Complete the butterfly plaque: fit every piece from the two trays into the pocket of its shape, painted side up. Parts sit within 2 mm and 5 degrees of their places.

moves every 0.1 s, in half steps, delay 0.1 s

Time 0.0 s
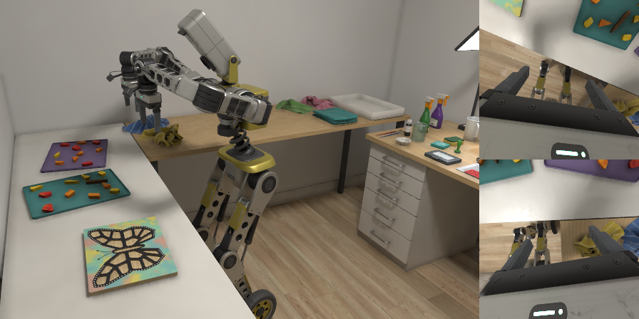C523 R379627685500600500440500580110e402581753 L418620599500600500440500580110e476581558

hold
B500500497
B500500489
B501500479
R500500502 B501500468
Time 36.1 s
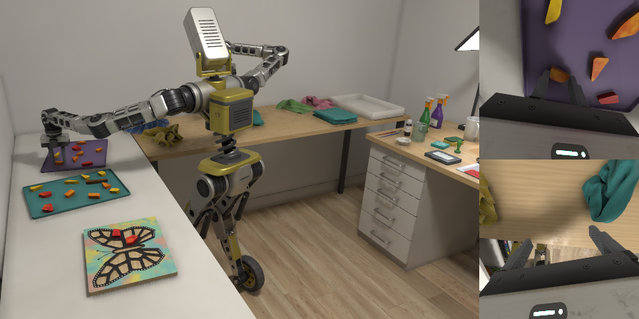C523 R478627789500600500569500573110e549581778 L297685661500600500597500523036e361630629

L500496500500500500490
L500482500500500500490
L502466498
L510460487500494500500
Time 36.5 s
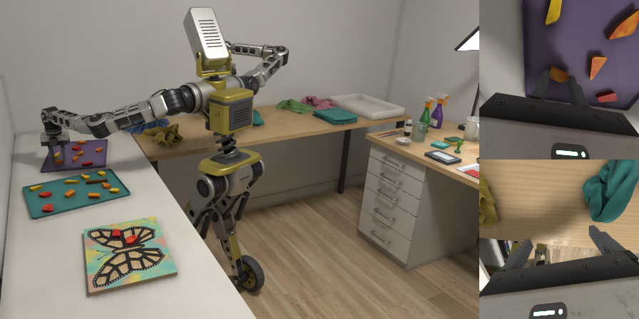C523 R478627789500600500569500573110e549581778 L297682661500600500597500523036e361628628

L520462470500486500500
L534470446500474500500
L547476425500462498500
L559484410500454498500
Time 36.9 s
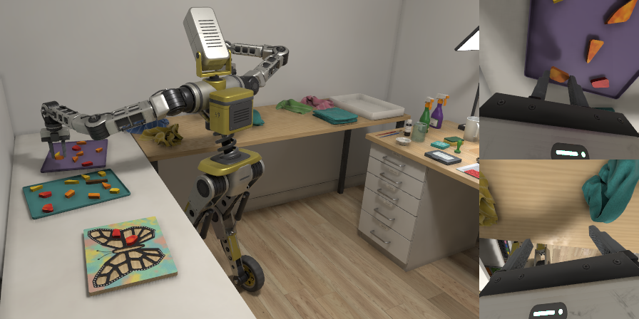C523 R478627789500600500569500573110e549581778 L304675650499600500591501541036e365626612

L566492401502450498500
L568496397502450498500
L570498397500448498500
L570498399500448498500e561354444
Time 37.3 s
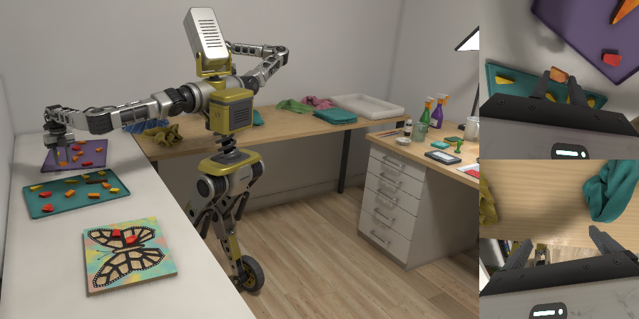C523 R478627789500600500569500573110e549581778 L318674628499600500570501571036e378605589

L568498397502446498500e562376465
L566500395502446500500
L568502393500448500500
L568500395500448498500
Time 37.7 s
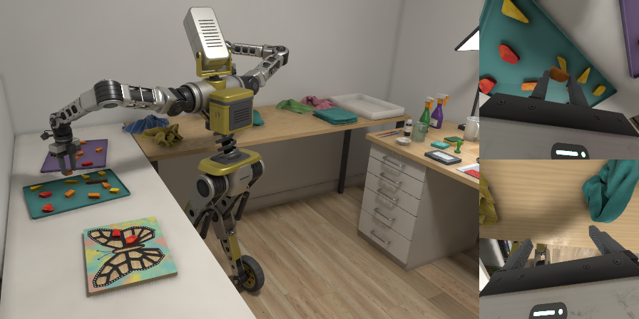C523 R478627789500600500569500573110e549580778 L334674606499600500537500593036e392582583

L566500397500448498500
L566500397500448500500
L568500397500448500500
L568498397498448498500
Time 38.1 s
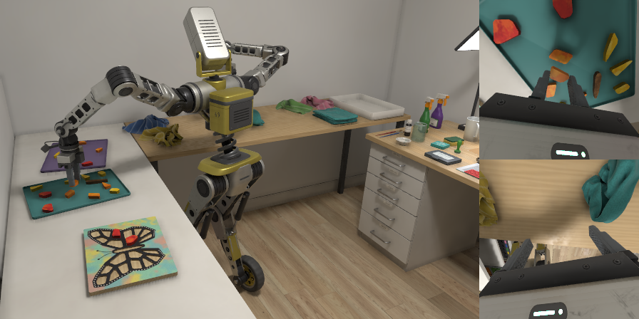C523 R478627789500600500569500573110e549581778 L349674584499600501498499600036e405573581

L566500397498450498500
L566500397500450500500
L566500397500448500500
L566500397498448500500
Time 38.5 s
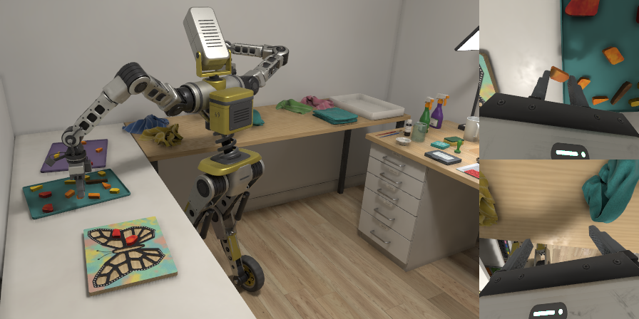C523 R478627789500600500569500573110e549581778 L363673561499600501460499591036e415571578

L566500397498450498500
L568500397500450498500e530514487
L568504397500448500500e526520485
L566508397498448500500e522530482
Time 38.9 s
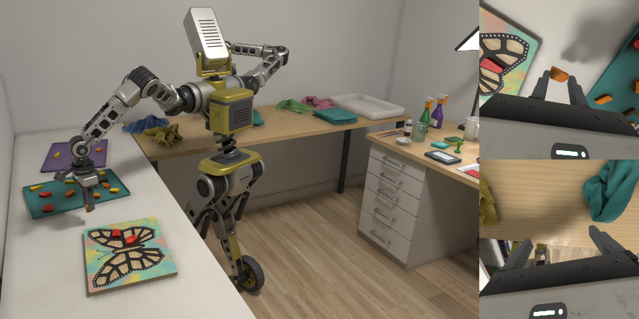C523 R478627789500600500569500573110e549580778 L378674539500600501428500569036e422575575

L564514401498450500500e516542480
L559518410500456500500e519554476
L551520421500462500500e521560476
L537518444498472498500e518550484
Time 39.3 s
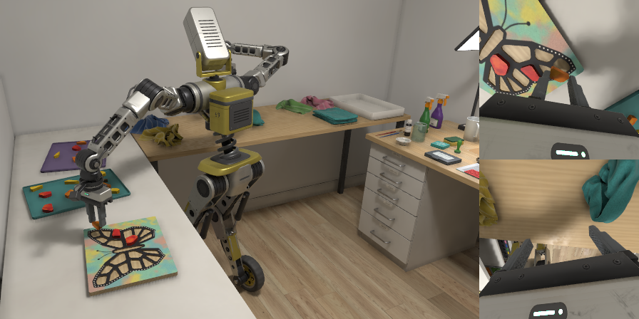C523 R478627789500600500569500573110e549580778 L392677519499600501409499541036e427586570

L522512466498484498500e513536489
L510504485498492500500
hold
hold
